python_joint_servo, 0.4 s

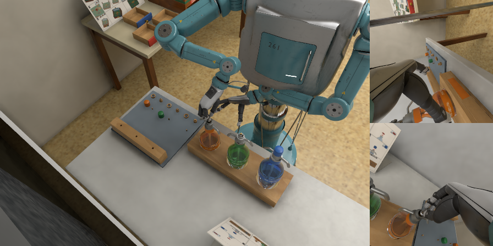R joints 71 43 -95 132 28 -103 111, 395 -181 1008, 4 -3 -100, 91 -41 5, 5, tips 15 35 125, 24 55 126, 7 55 126. L joints 29 6 -101 92 -36 -46 7, 268 -156 852, 80 -15 -57, 19 98 0, 96, tips 16 19 119, 21 -113 121, 4 -113 122. Torso joints 420. Base. Camera 970 132 1896, -46 -35 -82, -50 86 -9
right.servo_j([1.241, 0.748, -1.651, 2.302, 0.497, -1.797, 1.944])
right.gripper.move(0.005)
right.move_thumb(0.015, 0.035, 0.125)
right.move_index(0.024, 0.055, 0.126)
right.move_middle(0.007, 0.055, 0.126)
left.servo_j([0.499, 0.110, -1.757, 1.603, -0.626, -0.800, 0.129])
left.gripper.move(0.096)
left.move_thumb(0.016, 0.019, 0.119)
left.move_index(0.021, -0.113, 0.121)
left.move_middle(0.004, -0.113, 0.122)
torso.move(0.420)
base.move(0.000, 0.000, 0.000)

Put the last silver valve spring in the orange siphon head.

right.servo_j([1.201, 0.741, -1.677, 2.265, 0.442, -1.763, 1.951])
right.gripper.move(0.000)
right.move_thumb(0.016, 0.047, 0.122)
right.move_index(0.023, 0.048, 0.124)
right.move_middle(0.006, 0.050, 0.123)
left.move_thumb(0.015, 0.019, 0.119)
left.move_index(0.021, -0.116, 0.119)
